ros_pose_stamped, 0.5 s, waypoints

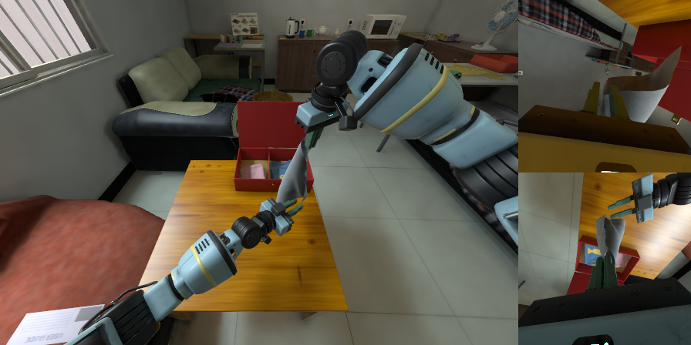R 613 -142 954, 17 2 -99, -47 88 -7, 2. L 568 -132 723, 56 -81 -16, 82 57 0, 18. Base. Head 0 45. Camera 220 0 1233, 71 0 -71, 0 -100 0
right_pose: {position: {x: 0.6133, y: -0.1415, z: 0.9538}, orientation: {x: -0.244, y: 0.966, z: -0.013, w: 0.085}}
right_gripper: {position: 0.0018}
left_pose: {position: {x: 0.5680, y: -0.1316, z: 0.7228}, orientation: {x: 0.354, y: 0.676, z: -0.299, w: 0.573}}
left_gripper: {position: 0.0184}
base: {forward: 0.0000, left: 0.0000, turn_left: 0.000}
head: {pan: 0.001, tilt: 0.787}

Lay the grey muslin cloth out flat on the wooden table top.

right_pose: {position: {x: 0.6132, y: -0.1415, z: 0.9539}, orientation: {x: -0.244, y: 0.966, z: -0.013, w: 0.085}}
right_gripper: {position: 0.0000}
left_pose: {position: {x: 0.5841, y: -0.1545, z: 0.7188}, orientation: {x: 0.354, y: 0.676, z: -0.299, w: 0.573}}
left_gripper: {position: 0.0154}
head: {pan: 0.003, tilt: 0.787}
